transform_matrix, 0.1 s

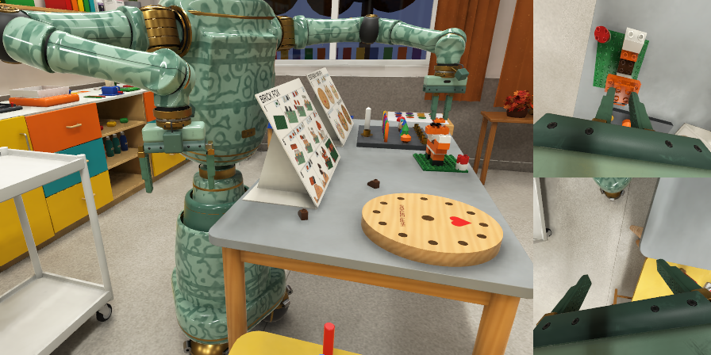R 334 -388 851, -1 0 -100, 68 74 0, 110. L 583 420 892, 0 0 -100, -86 -50 0, 24. Base. Camera 896 -775 1110, -61 71 -35, 76 65 -1
right matrix: -0.736 0.677 -0.008 0.334 0.677 0.736 0.003 -0.388 0.008 -0.003 -1.000 0.851; gripper: 0.110
left matrix: 0.502 -0.865 -0.003 0.583 -0.865 -0.502 0.003 0.420 -0.004 0.001 -1.000 0.892; gripper: 0.024
base: 0.000 0.000 0.000

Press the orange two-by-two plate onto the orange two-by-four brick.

left matrix: 0.502 -0.865 -0.003 0.583 -0.865 -0.502 0.003 0.419 -0.004 0.001 -1.000 0.890; gripper: 0.000
